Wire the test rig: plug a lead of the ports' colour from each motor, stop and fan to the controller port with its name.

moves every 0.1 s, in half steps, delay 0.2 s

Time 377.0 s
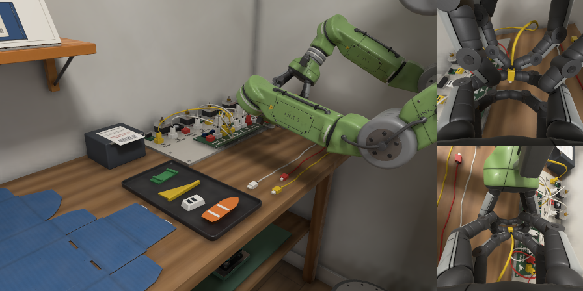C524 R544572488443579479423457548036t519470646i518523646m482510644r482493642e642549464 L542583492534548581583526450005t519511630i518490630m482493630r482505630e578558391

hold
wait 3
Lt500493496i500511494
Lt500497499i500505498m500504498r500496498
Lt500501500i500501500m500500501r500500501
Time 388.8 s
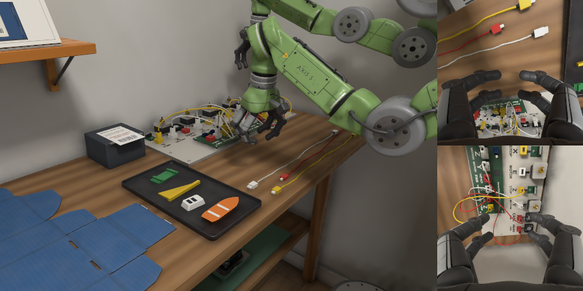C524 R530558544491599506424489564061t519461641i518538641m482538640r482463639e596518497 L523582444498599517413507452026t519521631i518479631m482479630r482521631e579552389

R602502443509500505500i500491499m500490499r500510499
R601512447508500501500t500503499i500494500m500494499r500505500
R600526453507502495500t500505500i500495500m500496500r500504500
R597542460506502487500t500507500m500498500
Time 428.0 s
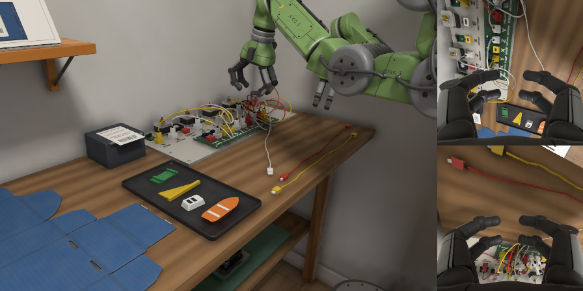C524 R583582513483599499464493407027t519479630i518522631m482521631r482479630e642557466 L519565477484598511582519447031t519525631i518478631m482478631r482521631e567532410

L502548421477468494500t500499500i500501500m500501500r500499500
L506546422477470494500t500498499i500505498m500505498r500495498
L508548420477468494500t500500501i500498501m500497501r500502501
L516554420479468495500i500498501r500502501
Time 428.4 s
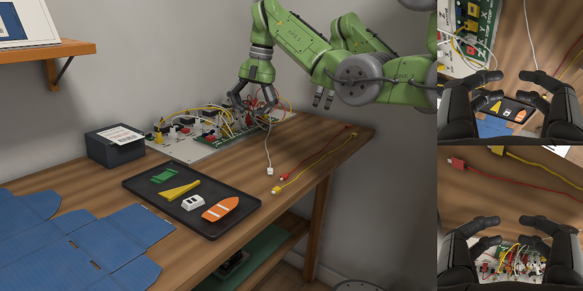C524 R583582513483599499464493407027t519479630i518522631m482521631r482479630e642557466 L519575460488599492593509464023t519521630i518482630m482482630r482518629e569535405

L527564417479472495500
L532574422483476495500
L536574435486482496500
L541554446492490499500
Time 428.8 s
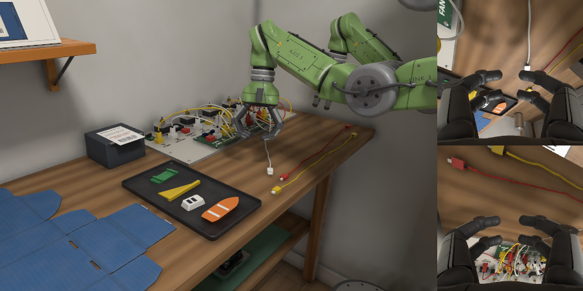C524 R583582513483599499464493407027t519479630i518522631m482521631r482479630e642557466 L524588443495597476599501484024t519520630i518480630m482480630r482520630e574539398

L541528458496496499500
L528510476
hold
L502500498
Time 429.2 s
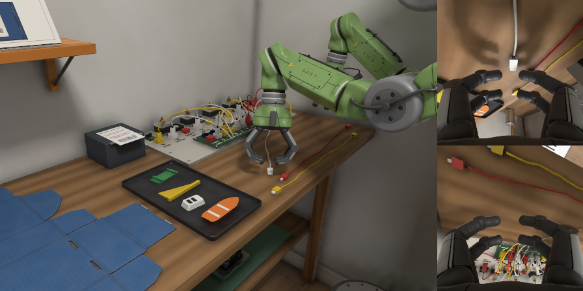C524 R583582513483599499464493407027t519479630i518522631m482521631r482479630e642557466 L531596435497596472599500489024t519520631i518480630m482480630r482520630e578541391

hold
hold
L502508498
L502518500502500500500
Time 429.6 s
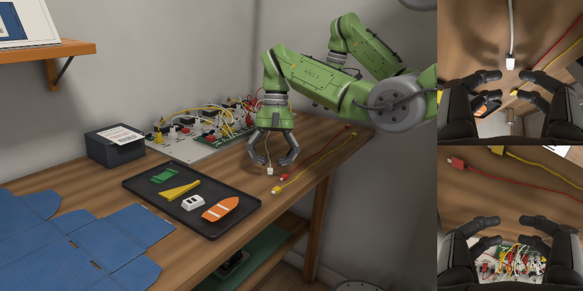C524 R583582513483599499464493407027t519479630i518522631m482521631r482479630e642557466 L531596434497596472599500489024t519520631i518480630m482480630r482520630e579541390

L502524500e500522498
L502524500
L502520500
L502516498
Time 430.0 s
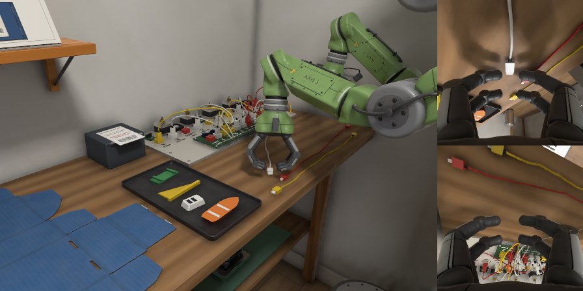C524 R583582513483599499464493407027t519479630i518522631m482521631r482479630e642557466 L532601435497596473599500489024t519520631i518480630m482480630r482520630e579545390

L502514498
L502510498
Re500498500 Le500510502
hold
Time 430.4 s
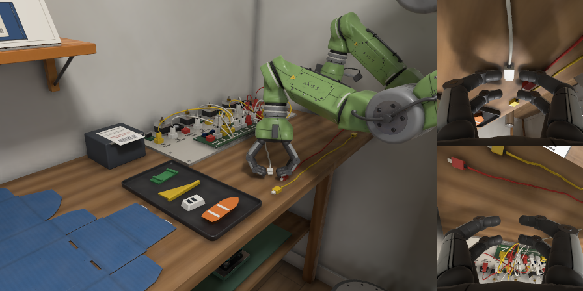C524 R583582513483599499464493407027t519479630i518522631m482521631r482479630e642557466 L532604434497596473599500489024t519520630i518480630m482480630r482520630e580546390

hold
Lt499500501
Lt499497501i500502501m500503500r500498500
Lt500495500i500504500m500505500r500495500
L500502498i500504500
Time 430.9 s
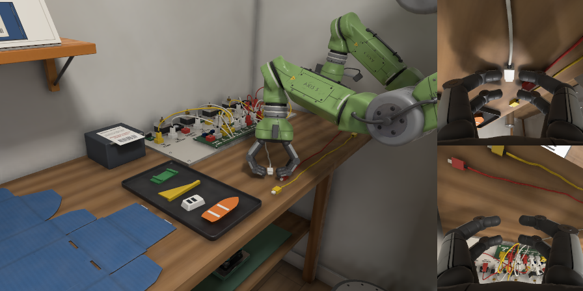C524 R583582513483599499464493407027t519479630i518522631m482521631r482479630e642557466 L532604435497596473599500489023t518520630i518480630m482480630r482520630e580547390

Lt500497500i500504500m500505500r500495500
Li500504500m500505500r500495500
Lt500498501i500504501m500505500r500495500
Lt500502501i500499501m500505500r500495500
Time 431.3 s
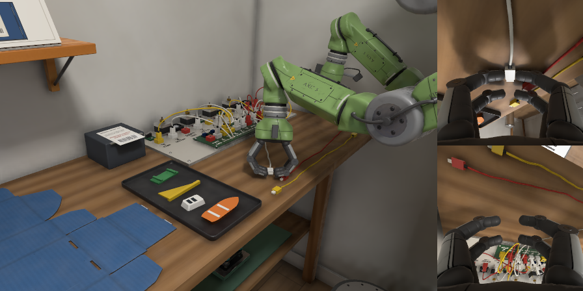C524 R583582513483599499464493407027t519479630i518522631m482521631r482479630e642557466 L532604435497596473599500489014t518514630i518485630m482486630r482513630e580547390

Lm500505500r500495500
Lm500505500r500495500
Lm500505500r500495500
Lt500498499i500503499m500502498r500498498
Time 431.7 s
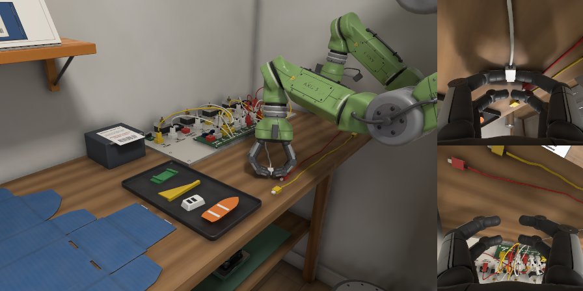C524 R583582513483599499464493407027t519479630i518522631m482521631r482479630e642557466 L532604435497596473599500489014t518515630i518485630m482492631r482508630e580547390

Lt500495498i500507497m500505496r500495496
Lt500493497i500511495m500509493r500491493
Lt500493497i500510495
Lt500495499i500507497m500507497r500494497
Lt500497500i500504499m500504499r500496499
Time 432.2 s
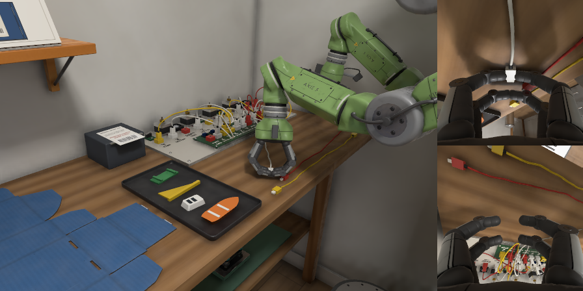C524 R583582513483599499464493407027t519479630i518522631m482521631r482479630e642557466 L532604435497596473599500489010t518513629i518487629m482494629r482506629e580547390

Lt500497499i500505498m500504498
Lt500496498i500507497m500505497r500495497
Lt500495498i500508496m500507496r500493496
Rt500501506i500492503m500492503r500508503 Lt500494497i500510495m500508495r500492495
Rt500502506 Li500511495m500509495r500491495
Rt500502505i500492503m500492503r500508503 Lt500493496m500510494r500490494
Rt500500503i500495503m500493503r500509502 Lt500493497
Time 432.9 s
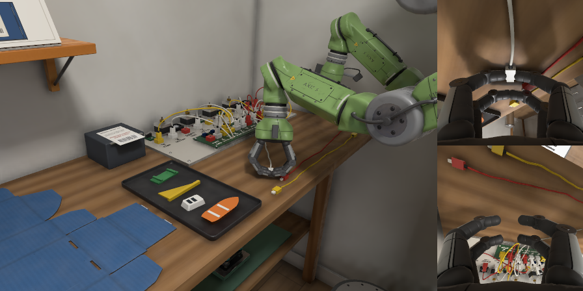C524 R583582513483599499464493407021t519479635i518517634m482516633r482484633e642557466 L532604435497596473599500489010t518513630i518487630m482494630r482506630e580547390

Ri500498503m500497503r500508502
Rt500499502i500500504m500500504r500504503
Rt500499502i500502505m500503505r500500504
Ri500504505m500504505r500497505
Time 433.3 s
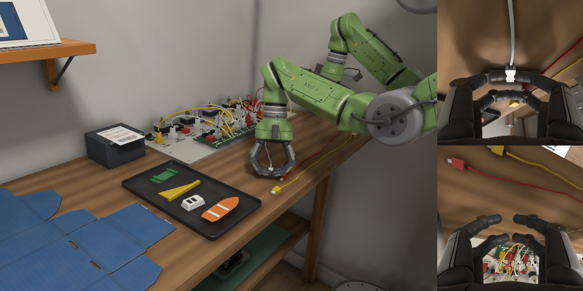C524 R583582513483599499464493407017t519479638i518513638m482511637r482492636e642557466 L532604435497596473599500489010t518513630i518487630m482494630r482506630e580547390

Rt500499501i500505504m500504504r500496504
Rt500499501i500506504m500505504r500496504
Rt500496503i500506504m500505504r500495504
Rt500490506m500504503r500495504
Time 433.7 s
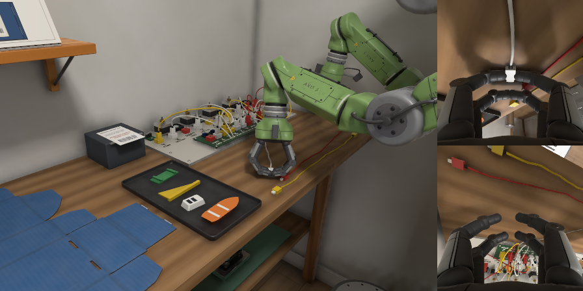C524 R583582513483599499464493407024t519478641i518518643m482517643r482488642e642557466 L532604435497596473599500489010t518513630i518487630m482494630r482506630e580547390

Rr500496503
R498498498 L500498498
R491492495497500504500r500499501 L500488498
R481482489493498507500e497478504 L500472500502500500500t500495497i500510495m500508495r500492495e500496500
